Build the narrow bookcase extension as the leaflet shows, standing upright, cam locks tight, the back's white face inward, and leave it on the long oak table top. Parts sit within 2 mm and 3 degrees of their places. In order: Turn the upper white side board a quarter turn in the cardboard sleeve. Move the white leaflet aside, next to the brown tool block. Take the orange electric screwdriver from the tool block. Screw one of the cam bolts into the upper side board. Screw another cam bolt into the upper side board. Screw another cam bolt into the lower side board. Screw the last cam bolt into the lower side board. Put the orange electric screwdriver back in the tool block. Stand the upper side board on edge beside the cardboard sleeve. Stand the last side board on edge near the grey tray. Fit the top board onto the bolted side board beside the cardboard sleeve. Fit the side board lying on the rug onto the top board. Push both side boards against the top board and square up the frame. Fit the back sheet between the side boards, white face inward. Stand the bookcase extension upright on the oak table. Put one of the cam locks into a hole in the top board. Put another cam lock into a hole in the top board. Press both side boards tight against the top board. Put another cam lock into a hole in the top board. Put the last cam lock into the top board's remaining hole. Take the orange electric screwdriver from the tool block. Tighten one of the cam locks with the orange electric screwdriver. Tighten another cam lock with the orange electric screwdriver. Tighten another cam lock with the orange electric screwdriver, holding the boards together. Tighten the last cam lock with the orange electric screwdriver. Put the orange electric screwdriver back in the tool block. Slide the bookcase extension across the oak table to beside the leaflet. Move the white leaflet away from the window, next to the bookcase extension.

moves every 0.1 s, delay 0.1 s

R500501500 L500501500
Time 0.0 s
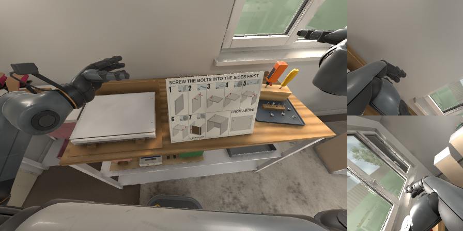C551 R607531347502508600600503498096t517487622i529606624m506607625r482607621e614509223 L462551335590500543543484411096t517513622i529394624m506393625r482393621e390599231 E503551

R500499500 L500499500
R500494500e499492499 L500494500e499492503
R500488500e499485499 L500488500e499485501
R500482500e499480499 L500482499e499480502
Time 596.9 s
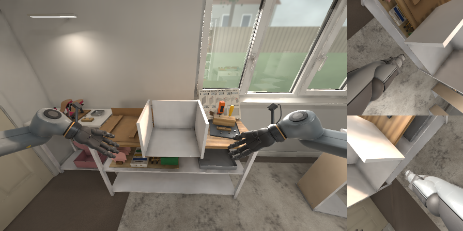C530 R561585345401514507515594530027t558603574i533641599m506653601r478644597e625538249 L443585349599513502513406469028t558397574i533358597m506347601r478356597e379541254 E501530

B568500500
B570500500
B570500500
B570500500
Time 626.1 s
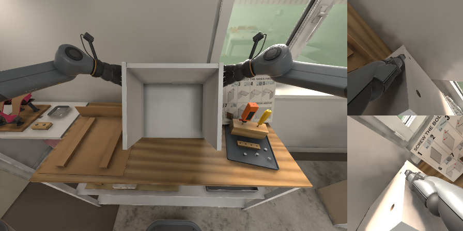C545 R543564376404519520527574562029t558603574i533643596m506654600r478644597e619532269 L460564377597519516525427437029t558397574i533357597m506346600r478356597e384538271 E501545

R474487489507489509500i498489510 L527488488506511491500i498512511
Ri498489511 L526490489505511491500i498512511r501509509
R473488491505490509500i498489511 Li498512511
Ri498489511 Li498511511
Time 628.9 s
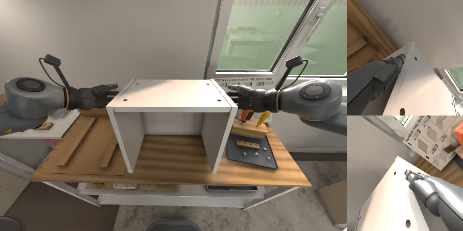C545 R543565337404515522527564572027t558603574i533641598m506653602r478642598e625529232 L459565338597516518525435428025t558397574i533361600m506349603r478359600e381524232 E501545

R476502479493490508500i499495505 L520505477494511492500i499504504m500526520r501503503
R478502483493490509500i499496505m500472522r501491509 L518504480494511491500i499503504r501504504
R479499486494491510500i499496505 L518502484494511491500i499505505r501504504
R479498486494491509500i499496504 L518502486494511491500i499504505r501504504
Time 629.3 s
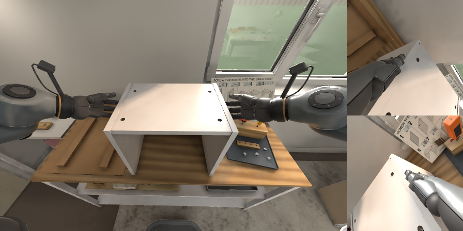C545 R542567328404518520527570566027t558603574i533641598m506652602r478642599e623526224 L459567329597518516524429433028t558397574i533358598m506347601r478357598e385519225 E501545

R479500485495490508500i499496504r501492509 L518503484494510491500i498507507
R479502487495490509500i499495505r501492508 L519503484494509491500i498506506r501504505
R479501489495491509500i499497503m500472521r501494507 Li498507507r501504505
Ri499497503r501493507 L520504489i499505505r501504504
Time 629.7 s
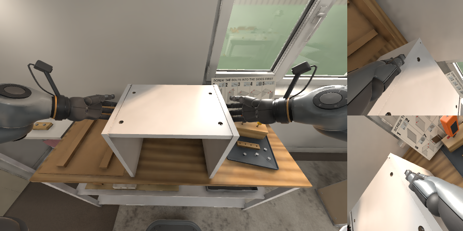C545 R542567326404518519526573563027t558603574i533641598m506652602r478642599e622525222 L459567327597519515524428435028t558397574i533358597m506347601r478357598e386518222 E501545

Ri499497502r501493507 Li499504504r501503503
Ri499497503r501493507 Li499504504r501502503
R480502494i499498503 L519503493i499504504r501503504
Ri499498503r501494506 Li499504505r501503503
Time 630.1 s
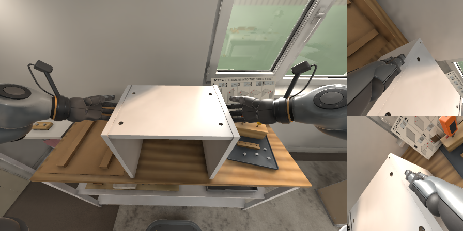C545 R542567325404519519527573563027t558603574i533641598m506652602r478643599e622525222 L459567326597520515524428435028t558397574i533358597m506347601r478356598e387517222 E501545

Ri499498503m500473521r501494506 Li499504505r501502502
Ri499498502r501494506 Li499504505r501502502
Ri499498502 Li499504504r501502503
Ri499498502r501495505 Li499503503
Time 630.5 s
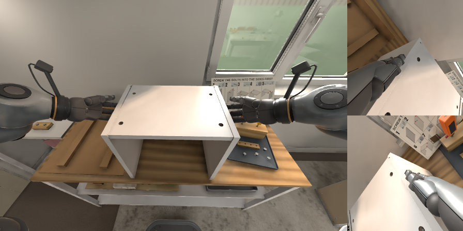C545 R542567325404520519527573563028t558603574i533642598m506652602r478643599e622525223 L459567326597520515524428435028t558397574i533357597m506347601r478356597e386517223 E501545

Ri499498502r501495505 Li499504503m500529522
Ri499498502m500474521r501495505 L517504495495509490500i499504504r501501502
Ri499499501r501495504 Li499504504r501502502
Ri499499501r501496504 Li499504504
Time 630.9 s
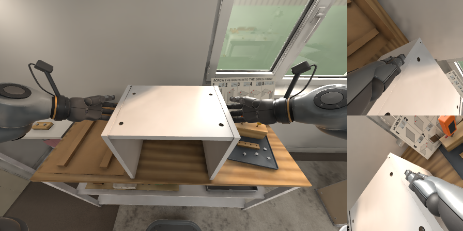C545 R542567325404520519527573562028t558603574i533642597m506652602r478643599e622525223 L459567326597520514524427436028t558397574i533358596m506347601r478356598e387517223 E501545

Ri499499502r501496503 Li499504504
Ri499498502r501496504 Li499504504
Ri499498502r501496504 Li499503504r501501500
Ri499498502 Li499503504
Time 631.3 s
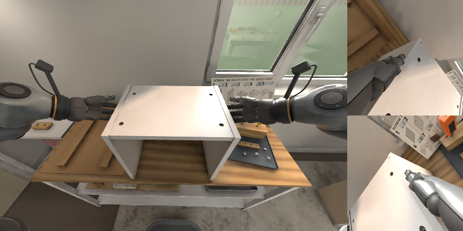C545 R542567325404520519527573562029t558603574i533643596m506654601r478643597e622525223 L459567326597520514524427436027t558397574i533359597m506348602r478357599e387517223 E501545

Ri499498502 L518503496i499503504r501500499
Ri499498503r501496505 Li499504504
Ri499498503m500472522r501496505 Li499503504r500500498
Ri499497503r501495506 Li499503503r500500497
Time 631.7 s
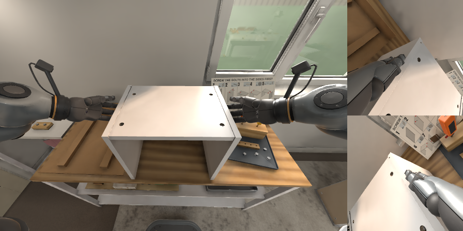C545 R542567325404520519527573563029t558603574i533643596m506654600r478644597e622525223 L459567326597520514524427437027t558397574i533359598m506348602r478357599e387517223 E501545

Ri499497503m500471522r501496505 Li499503503r500499496
Ri499497503 Li499503503r500498496
Ri499497503r501496505 Li499503503r500498496
Ri499497504m500471522r501497504 Li499503504r500499500
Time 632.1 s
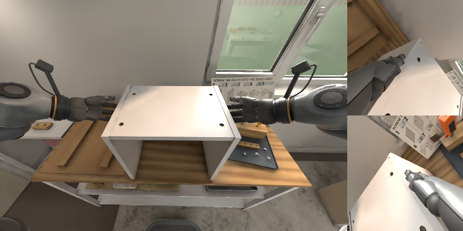C545 R542567325404520519527573562029t558603574i533643596m506653600r478644598e622525223 L459567326597520514524427437028t558397574i533358597m506347601r478356595e387517223 E501545

Ri499497504m500471523 Li499503504m500528522r500501502
Ri499497504r501497503 Li499503504r500500502
Ri499497503m500470523 Li499503504m500527522r500501502
Ri499497503m500471523r501496504 Li499503504
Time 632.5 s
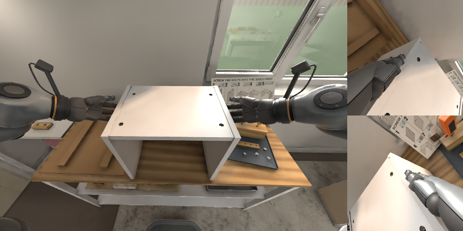C545 R542567325404519519527573562028t558603574i533643597m506653601r478644598e622525223 L459567326597520514524427437029t558397574i533357596m506347600r478355596e387517223 E501545

Ri499497503r501497502 Li499503504
Ri499498503 Li499503503m499527523
Ri499498503r501498501 Li499504505
Ri499498502r501498501 Li499504505
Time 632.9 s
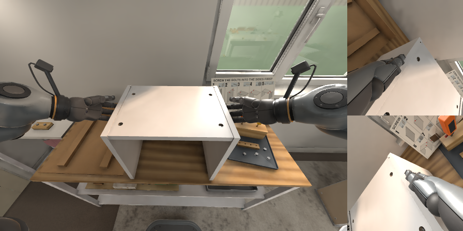C545 R542567325404519519527574562028t558603574i533642597m506652602r478643599e622525223 L459567326597520514524427436029t558397574i533356596m506346600r478355596e387517223 E501545

Ri499499502r501498500 Li498505505r500502502
Ri499499501r501499499 Li499503504
Ri499498502r501499499 Li499504504
Ri499498502m499472522r501498499 Li499503503r500502502
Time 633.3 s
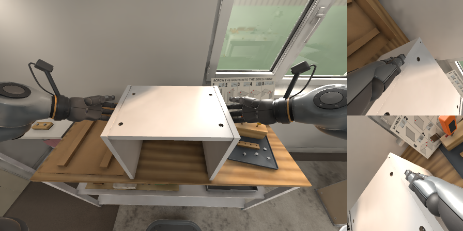C545 R542567325404519519527574562028t558603574i533643597m506653601r478643597e622525223 L459567326597520514524427436030t558397574i533356595m506346600r478355596e387517223 E501545

Ri499498502r500501498 Li499504504r500502503
Ri499498503r500502497 Li499504503r500502503
Ri499498503r501500501 Li498505504
Ri499497503r500500501 Li499504503
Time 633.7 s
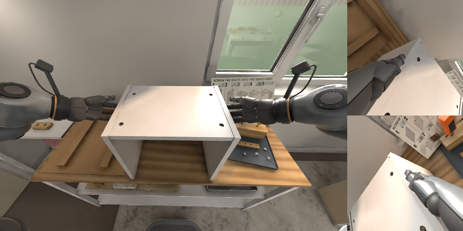C545 R542567325404519519527574562029t558603574i533644596m506654600r478644594e622525223 L459567326597520514524427436028t558397574i533357597m506346601r478356597e387517223 E501545

Ri499497503r500500502 Li499503502
Ri499497503r500500502 Li499502501r500501501
Ri499497503 Li499501500m499527521
Ri499497504 Li499501499
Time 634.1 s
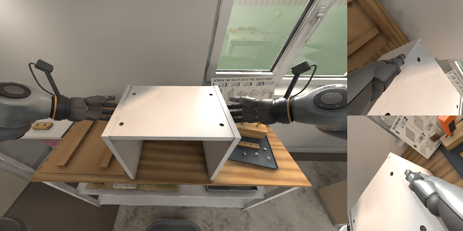C545 R542567325404519519527573562029t558603574i533644595m506654600r478645596e622525223 L459567326597520514524427436028t558397574i533358597m506347601r478356598e387517223 E501545

Ri499496504r500498502 Li499500498
Ri499496504 Li499499497
Ri499496505m499470524r500498503 Li499498496
Ri499496505r500498503 Li499498495
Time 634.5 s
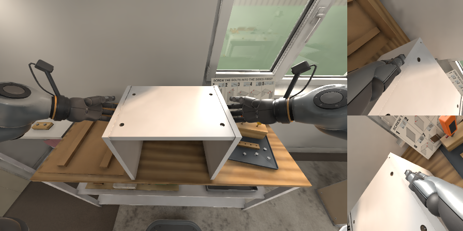C545 R542567325404519519527573563029t558603574i533644595m506654599r478645595e622525223 L460567326597520514524426437028t558397574i533357597m506347602r478356598e387517223 E501545

Ri498496505r500497504 Li499497494
Ri498495505m499469525 Li499497494r500500499
Ri498495505 Li500496493
Ri498495506 Li500497493
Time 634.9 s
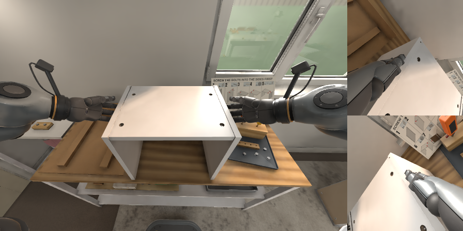C545 R542567325404519519527573563029t558603574i533643595m506654600r478645596e622525223 L460567326597520514524426437029t558397574i534355595m506346600r478356597e387517223 E501545

Ri498495506 Li500496492r500501502
Ri498495506 Li500500499
Ri498495505 Li500502504m499529523
Ri498495505m499469524 Li499505509
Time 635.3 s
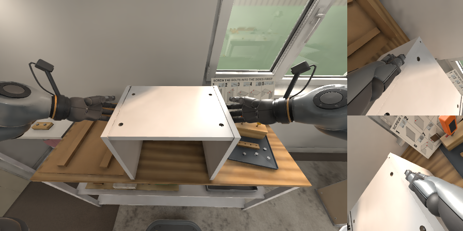C544 R542567325404519519526573562029t558603574i533643596m506654601r478645597e622525223 L460567326597520514525426437031t558397574i534352589m506346599r478355596e387517223 E501545

Ri498495505r500497502 Li499504506m499530524r500502502
Ri498496505 Li500502503
Ri498495505r500498501 Lm499531524
Ri498496505r500498502 Li500502502m499531524
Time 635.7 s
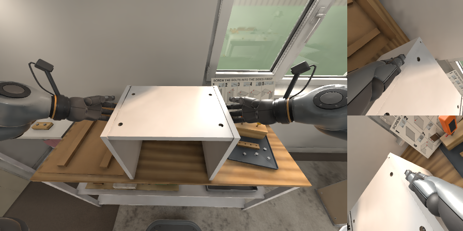C545 R542567325404519519526574562028t558603574i533642597m506653601r478643597e622525223 L459567326597521514525427437030t558397574i534355595m506346599r478355596e387517223 E501545

Ri498496505r500499501 Lr500502503
Ri499496504 Li500502501
Ri499496504 Li500502502r500503503
Ri499496504 Li500504504r500501501
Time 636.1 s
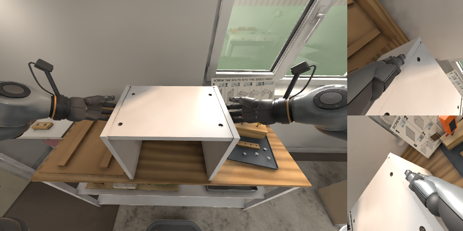C545 R542567325404519519526574562028t558603574i533642597m506653601r478643597e622525223 L459567326597521514525427437030t558397574i534355594m506346599r478355596e387517223 E501545

Ri499497504 Li500503503m499530524
Ri499497504 Lr500503503
Ri499497504r500499502 Li500503503
Ri499497503m499470522 Lr500504504
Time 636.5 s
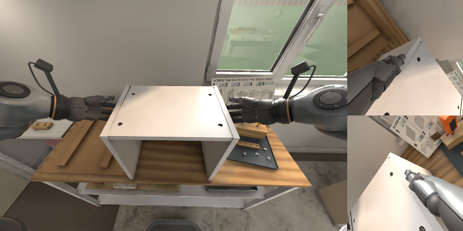C545 R542567325403519519526574562028t558603574i533643597m506653601r478643597e622525223 L459567326597521515525427437030t558397574i534356594m506346599r478355596e387517223 E501545

Ri499497503 Li499504504
Ri499497503 Li499504505m499529524
Ri499497503
Ri499497503 Li499504506r500504505
Ri499498502r500500501
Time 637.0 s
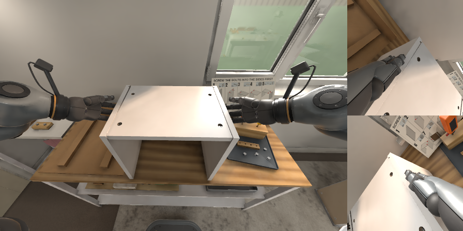C545 R542567325403518518526574562027t558603574i533642597m506652602r478643598e622525223 L459567326597521515526427437030t558397574i534356594m506345599r478355596e388517223 E501545

Ri499498502
Ri499498502 Li499506507
Ri499498502r500497503 Lr501505505
Ri499498503r500499500 Li499507507
